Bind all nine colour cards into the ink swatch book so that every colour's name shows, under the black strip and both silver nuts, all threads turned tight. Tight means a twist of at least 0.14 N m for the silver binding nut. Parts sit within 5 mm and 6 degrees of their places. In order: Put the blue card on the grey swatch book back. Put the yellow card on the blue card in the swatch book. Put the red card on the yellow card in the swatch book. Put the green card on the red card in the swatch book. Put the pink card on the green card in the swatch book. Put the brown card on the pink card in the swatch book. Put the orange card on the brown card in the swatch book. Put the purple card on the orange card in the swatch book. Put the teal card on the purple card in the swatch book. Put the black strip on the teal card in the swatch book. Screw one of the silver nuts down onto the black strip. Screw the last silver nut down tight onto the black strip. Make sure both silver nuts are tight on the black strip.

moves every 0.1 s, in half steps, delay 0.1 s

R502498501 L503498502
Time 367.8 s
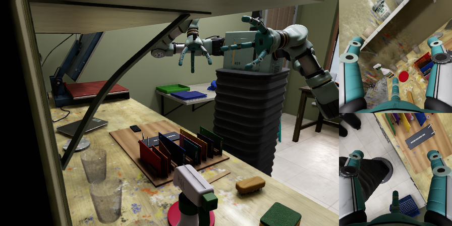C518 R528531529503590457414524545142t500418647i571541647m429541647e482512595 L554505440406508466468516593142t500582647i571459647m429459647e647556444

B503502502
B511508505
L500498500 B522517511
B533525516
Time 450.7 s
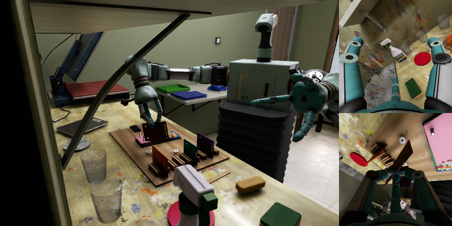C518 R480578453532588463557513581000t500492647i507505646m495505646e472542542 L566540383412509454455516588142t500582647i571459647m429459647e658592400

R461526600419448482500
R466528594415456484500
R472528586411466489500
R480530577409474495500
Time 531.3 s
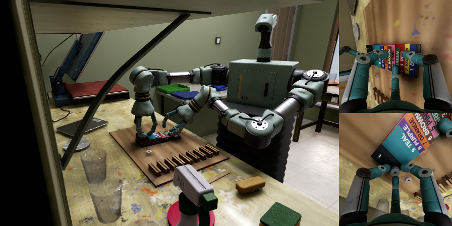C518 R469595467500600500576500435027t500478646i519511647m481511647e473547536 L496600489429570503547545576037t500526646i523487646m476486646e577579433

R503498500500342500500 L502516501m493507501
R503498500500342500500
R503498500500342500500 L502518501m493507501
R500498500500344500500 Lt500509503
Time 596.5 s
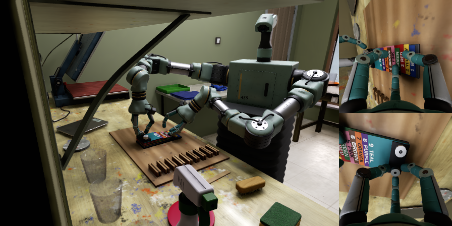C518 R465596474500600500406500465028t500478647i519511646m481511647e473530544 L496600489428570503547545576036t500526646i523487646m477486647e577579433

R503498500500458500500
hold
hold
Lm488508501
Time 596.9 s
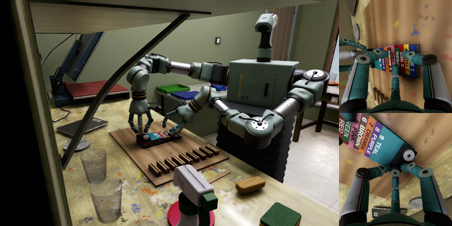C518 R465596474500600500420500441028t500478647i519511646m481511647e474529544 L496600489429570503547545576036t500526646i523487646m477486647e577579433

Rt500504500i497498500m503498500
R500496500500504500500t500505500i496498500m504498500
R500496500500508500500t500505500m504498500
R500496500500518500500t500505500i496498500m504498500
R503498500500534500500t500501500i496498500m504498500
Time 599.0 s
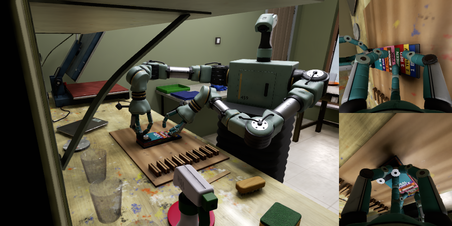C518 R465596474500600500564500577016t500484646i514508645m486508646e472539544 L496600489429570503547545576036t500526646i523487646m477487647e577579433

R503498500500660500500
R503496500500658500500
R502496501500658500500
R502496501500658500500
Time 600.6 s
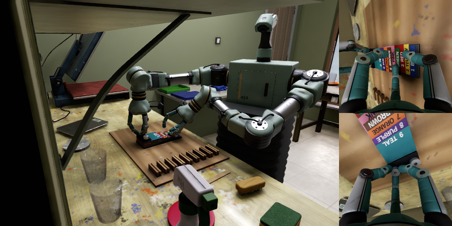C518 R465596474500600500458500409016t500483646i514508645m486508646e473553542 L496600489429570503547545576036t500526646i523487646m477487647e577579433

Rt500503498i496498498m504497498
R503496500500496500500t500500499i500500501m501500500 L502518501t500508503
R501496498500490500500t500498500i501501500m499501500 Lm489508501
R501496498500482500500t500497500i502501500m498501500
R500498500500454500500t500497500i503502499m497501499 L502518501
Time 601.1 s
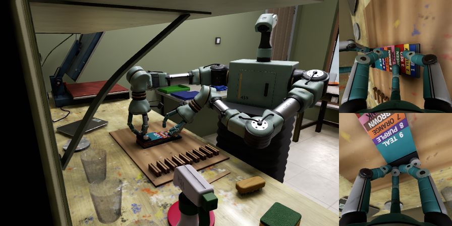C518 R465596474500600500460500408019t500482646i515508646m485509647e473552542 L496600489428570502547545576036t500526647i523487646m477487647e577579433

R502498501500414500500
R502498501500376500500i502501500m498501500
R502498501500352500500t500499500 Lm489507500
R502498501500344500500t500499500i501501501m499501501
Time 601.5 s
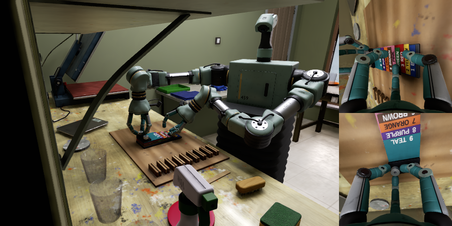C518 R465596474500600500496500400025t500479646i518510645m482510646e472550543 L496600489428570502547545576036t500526647i523487646m477487647e577579433

R500498500500342500500i501501501 Lt500508502
R500498500500340500500i501501501 Lt500508502m490507501
R500498500500340500500m499501500
R502498501499340502500
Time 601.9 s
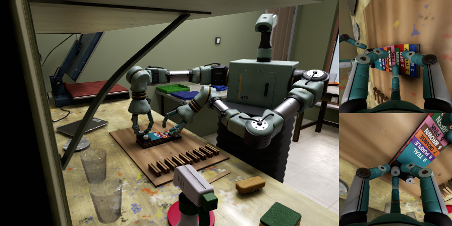C518 R465596474500600500573500432027t500478646i519511646m481511647e472546543 L496600489429570503547545576036t500526646i523487646m477487646e577579433

R502498501499340502500
R503498500500340500500
R503498500500340500500
R501498498500340500500
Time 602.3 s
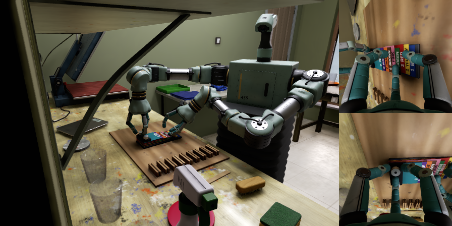C518 R465596474500600500599500512028t500478646i519511647m480511646e472542544 L496600489429570502547545576036t500526646i523487646m477487646e577579433

R502498501500340500500
R502498501500340500500
R502498501500342500500
R502498501500342500500
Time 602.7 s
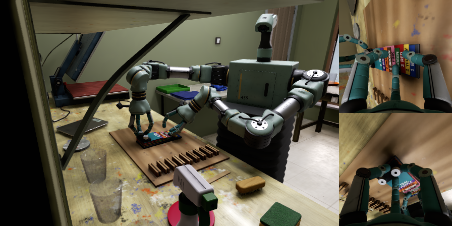C518 R465596474500600500554500584028t500478646i519511647m480511647e472538544 L496600489429570502547545576036t500526646i523487646m477487646e577579433

R501498498500340500500
R501498498500340500500 Lm491506502
R501498498500340500500
R502498501500340500500
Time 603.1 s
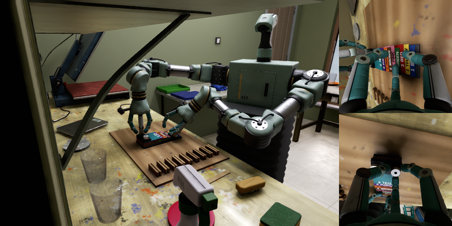C518 R465596474500600500471500596028t500478646i519511647m480511647e473535544 L496600489429570502547545576036t500526646i523487646m477487646e577579433

R502498501500340500500
R502498501500340500500
R503498500500340500500
R501498498500340500500
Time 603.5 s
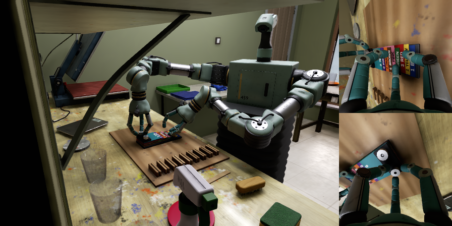C518 R465596474500600500408500539028t500478646i519511647m480511647e473532544 L496600489429570502547545576036t500526646i523487646m477487646e577579433

R503498500500340500500
R500498500500366500500
R502498501500412500500
hold
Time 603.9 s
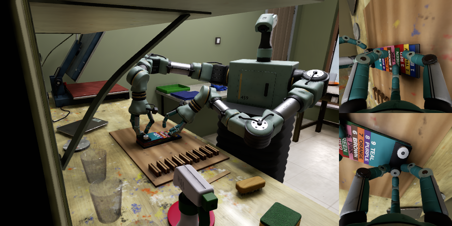C518 R465596474500600500410500456028t500478646i519511647m480511647e474529544 L496600489429570502547545576036t500526646i523487646m477487647e577579433

Lm491505502
hold
hold
R502498501500504500500t500503500i497498500m503498500
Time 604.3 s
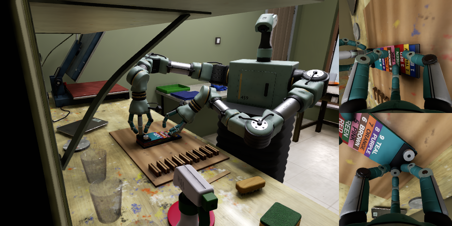C518 R465596474500600500420500440028t500478646i519511647m480511647e474529544 L496600489429570502547545576036t500526646i523487646m477487647e577579433

R502496501501508498500t500504500i496498500m504498500 Lt500509502
R502496501501518498500i496498500m504498500
R500498500500534500500t500504500i496497500m504498500
R500498500500572500500t500504500i496498500m504498500
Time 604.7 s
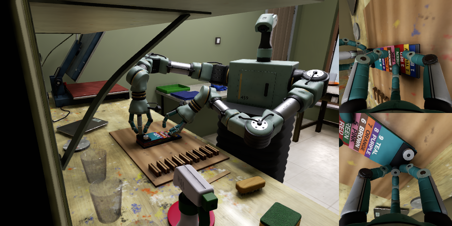C518 R465596474500600500417501445021t500482646i516509647m484509647e474529544 L496600489429570502547545576036t500526646i523487646m478488646e577579433

R502498501500610500500t500502499i496498498m503498498 Lm490504502
R502498501500640500500t500505498i492496496m507495496
R503498500500652500500t500508495i488494492m511493493 Lm489503502
R503498500500658500500t500509496m511493494 Lt500509503
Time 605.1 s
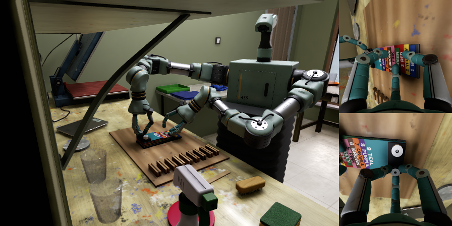C518 R465596474501600500400501499017t500483646i514508647m486509646e473530544 L496600489429570502547545576035t500526646i523487646m478488646e577579433

R503498500500658500500t500509495i488494493m511492493
R503496500500660500500m511492494
R501496498502660501500
R501496498502660501500m510492494
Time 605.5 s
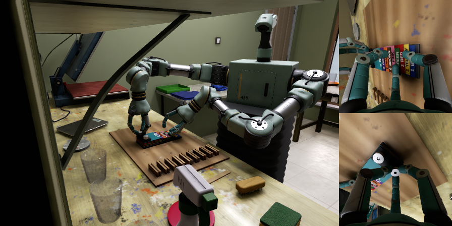C518 R465596474501600500434501575016t500484645i514508646m486509646e473533544 L496600489429570502547545576035t500525646i523487646m478488646e577579433

R501496498500658500500
R501496498499658502500 Lm488502502
R502496501499658502500
R500496500500660500500 Lt500509504
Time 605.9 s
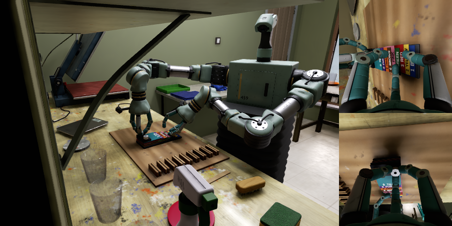C518 R465596474500600500515500599016t500484645i513508646m486509646e473536544 L496600489429570502547545576035t500525646i523487646m478487646e577579433

R500496500500660500500 Lm488502503
R500496500500660500500
R502496501502660501500 Lt500510503
R502496501502658501500
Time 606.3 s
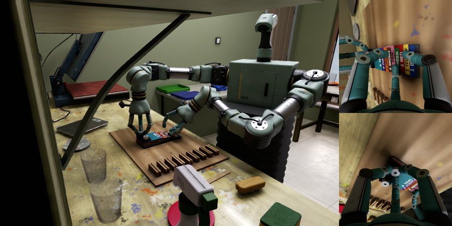C518 R465596474500600500585500552016t500484645i513508646m486509646e472540544 L496600489429570503547545576035t500525647i523487646m477487647e577579433

R500496500500658500500
R501496498500658500500 Lt500511502
R500496500500660500500
R502496501500660500500
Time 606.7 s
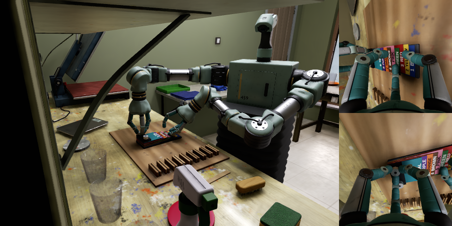C518 R465596474500600500595500469016t500484645i514508646m486508646e472543544 L496600489429570502547545576035t500525646i523487646m478487647e577579433

R502496501500660500500 L503516500m487502502
R503496500500660500500i489492494m510492494 Lm487501502
R503496500500658500500
R503496500500658500500
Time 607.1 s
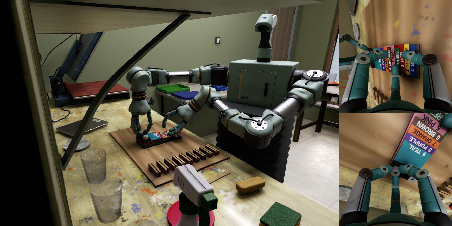C518 R465596474500600500537500407016t500484645i514508646m486508646e472548543 L496600489429570502547545576036t500525646i523487646m477487646e577579433

R503496500500650500500 Lt500511503
R503496500500610500500 Lm487501503
R503496500500564500500
hold
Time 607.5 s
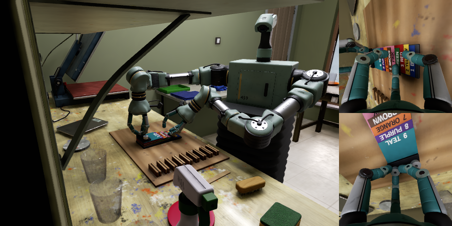C518 R465596474500600500464500407016t500483645i514507646m486508646e472552542 L496600489429570502547545576036t500525646i523487646m477487646e577579433

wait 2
Lm486501503
Rt500505498i494497497m505496497
R502496501500498500500t500499500i500499500m501500500 Lt500511504m486500503
R502494501500492500500t500498500i501501500m499501500
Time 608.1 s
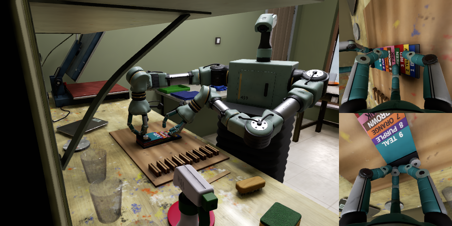C518 R465596474500600500458500409016t500483645i514507646m486508646e473553542 L496600489429570502547545576036t500525646i523487646m477487646e577579433

R502496501500482500500t500497500i502501500m498501500
R503496500500454500500i502501500m498501500
R502498501500412500500
R502498501500374500500t500501500 Lt500512503m486500503
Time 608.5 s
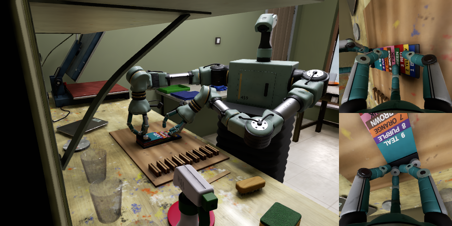C518 R465596474500600500467500406021t500480646i516509646m484510646e472552542 L496600489429570503547545576036t500525646i523487646m477487646e577579433

R502498501502352501500t500499500i502502500m498501500
R503498500500344500500i502502500m498501500
R503498500500342500500t500498501i502502500m498501500
R501498498500340500500t500498501
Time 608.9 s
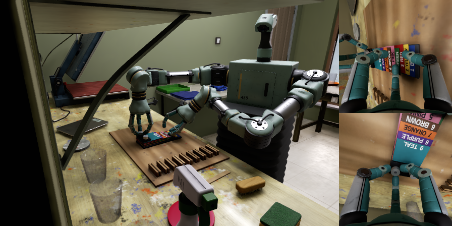C518 R465596474500600500538500407025t500480646i518510646m482510646e472548543 L496600489429570503547545576036t500525646i523487646m477487646e577579433

R500498500500340500500
R500498500500340500500i501500500
R502498501500340500500
R502498501500340500500
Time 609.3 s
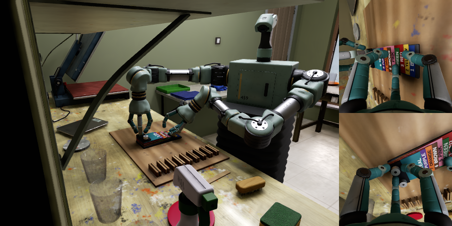C518 R465596474500600500595500469028t500478647i519511646m481511646e472543544 L496600489429570503547545576036t500525646i523487646m477487646e577579433

R503498500500340500500 Lt500513502
R503498500500342500500
R503498500500342500500 Lt500513503
R502498501500340500500
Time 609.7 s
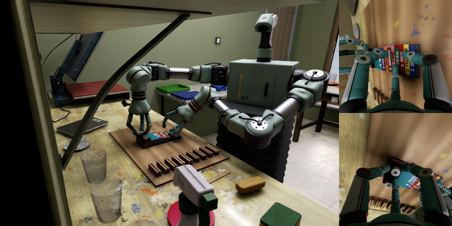C518 R465596474500600500585500553028t500478647i519511646m481511646e472540544 L496600489429570502547545576036t500526646i523487646m477487646e577579433

R500496500500340500500
R500498500500340500500
R503498500500340500500 Lt500511503m486499503
R503498500500340500500
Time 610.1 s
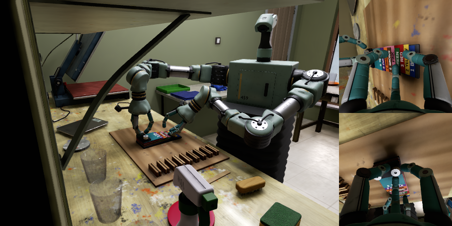C518 R465596474500600500514500599028t500478647i519511646m481511646e473536544 L496600489429570502547545576037t500526646i523487646m477487647e577579433

R503498500500340500500
R500498500500340500500
R502498501500340500500
R502498501500340500500
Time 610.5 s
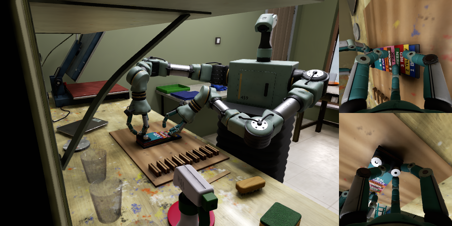C518 R465596474500600500433500574028t500478647i519511646m481511646e473533544 L496600489429570502547545576037t500526646i523487646m477487647e577579433

R503498500501340498500 Lt500510503
R501498498501340498500
R501498498501340498500 Lt500510504
R502498501500366500500
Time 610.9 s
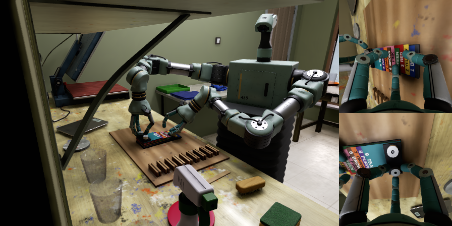C518 R465596474500600500400500496028t500478647i519511646m481511646e473530544 L496600489429570502547545576037t500526646i523487646m477487647e577579433

R502498501500412500500
Lt500510503
hold
hold
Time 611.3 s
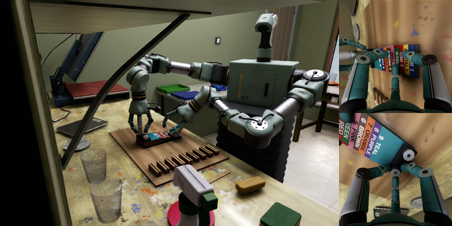C518 R465596474500600500419500441028t500478647i519511646m481511646e474529543 L496600489429570503547545576036t500525646i523487646m477486647e577579433

hold
R503496500500504500500t500504500i497498500m503498500
R503496500500508500500t500505500i496498500
R503496500500518500500t500505500m503498500 Lm486501503
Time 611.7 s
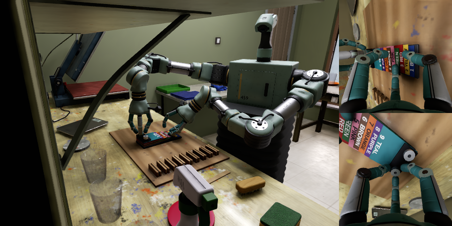C518 R465596474500600501419500441025t500480647i518510646m482510646e474529543 L496600489429570503547545576036t500525646i523487646m477486647e577579433

R502498501500534500500t500505500i496498500m503498500
R502498501500572500500t500505500i496498500m503498500
R500498500500610500500t500501500i496498500m499500500
R500500500500638500500t500506497i492496496m507495496
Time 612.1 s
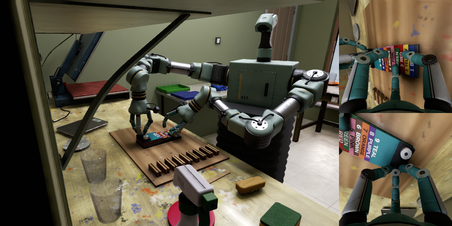C518 R465596474500600500408500461018t500484647i516508647m485510647e474529543 L496600489429570503547545576036t500525646i523487646m477486647e577579433

R500500500500650500500t500513493i484491490m516490491
R502500501499656502500t500517490i480489486m520487487
R503498500499656502500t500518490i479489486m521487487
R503498500500658500500m519487487 Lt500510502
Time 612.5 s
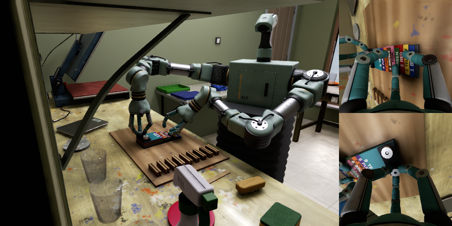C518 R465596474500600500408500540015t500485646i514507646m487509645e473532544 L496600489429570503547545576036t500525646i523487646m477486647e577579433

R503496500500656500500
R503496500500658500500
R503498500500656500500
R503496500500658500500 Lm486501502
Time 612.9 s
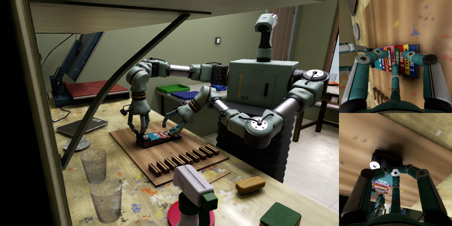C518 R465596474500600500470500595015t500485646i513508646m487509645e473535544 L496600489429570502547545576036t500526646i523487646m477487647e577579433

R502496501500658500500
R503496500500658500500m518485488
R503498500500656500500
R503498500500656500500
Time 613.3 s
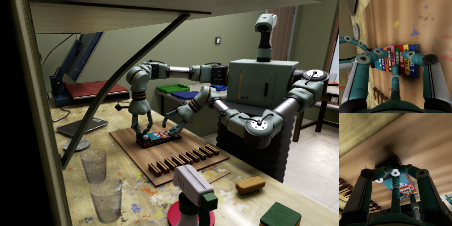C518 R465596474500600499553500585015t500485646i513508646m487509645e472538545 L496600489429570502547545576036t500526646i523487646m477486646e577579433

R503498500500656500500 Lt500510503
R503498500500658500500
R503496500500658500500
R503496500501658498500 L501518498m486502503
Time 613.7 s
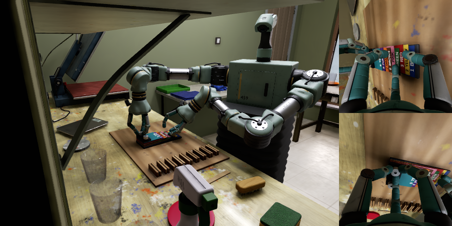C518 R465596474500600499599500516015t500485646i513508646m487509646e472541544 L496600489429570502547545576036t500526646i523487646m477486646e577579433

R501496498501656498500
R501496498501656498500
R501498498500656500500
R503498500502658501500
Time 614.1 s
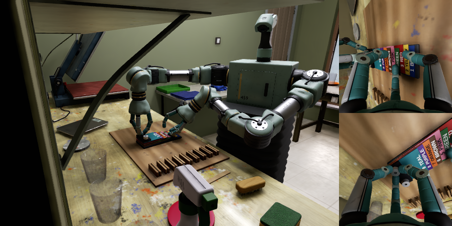C518 R465596474500600500577500436015t500485646i513508646m487508646e472545544 L496600489429570502547545576036t500526646i523487646m477486646e577579433

R502498501502658501500
R502498501500658500500
R500496500500650500500i481487487m518485487 Lt500510504
R500496500500610500500
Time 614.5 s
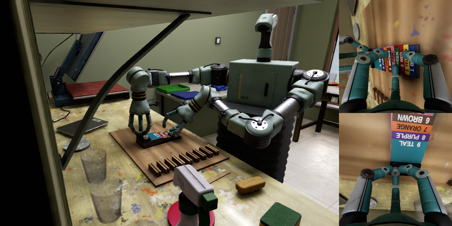C518 R465596474500600500502500400015t500485646i513508646m486508646e472550543 L496600489429570503547545576036t500526646i523487646m477486646e577579433

hold
hold
Lt500510503
hold
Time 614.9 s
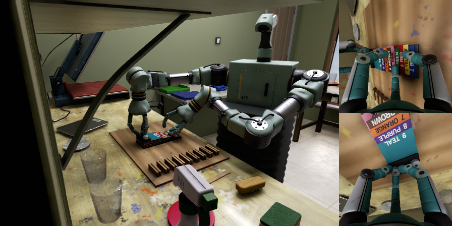C518 R465596474500600500465500406015t500485646i514507646m486508646e473552542 L496600489429570503547545576036t500525646i523487646m477486647e577579433

hold
Lm487503503
hold
hold
R502496501 L501518498
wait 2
Rt500509495i489494494m509492494
R502494501500496500500t500499500i499500500m501500500
R502494501500488500500t500499500i501501500m499501500
R502496501500472500500t500498500i502501500m498501500
R501496498500434500500t500497499i503501499m497501499
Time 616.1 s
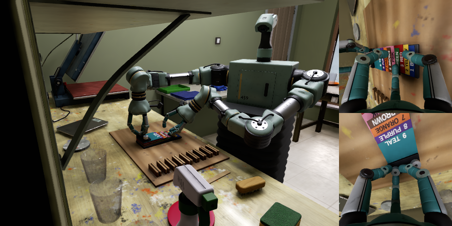C518 R465596474500600500467500406018t500483646i515509647m485509646e472552542 L496600489429570503547545576036t500525646i523487646m477486647e577579433

R501498498500394500500t500497500 Lt500510502m486503502
R501498498500362500500
R502498501500348500500t500498500i501501500m499501500
R502498501500342500500t500498500i501501501m498501501
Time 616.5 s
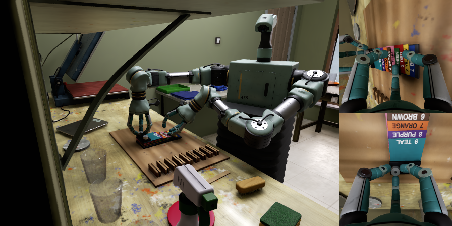C518 R465596474500600500513500401024t500480646i518509646m483510645e472549543 L496600489429570502547545576036t500526646i523487646m477487647e577579433

R502498501500342500500i501501501 Lt500510503m487503502
R501498498500342500500i501501501
R501498498500342500500
R503498500500342500500
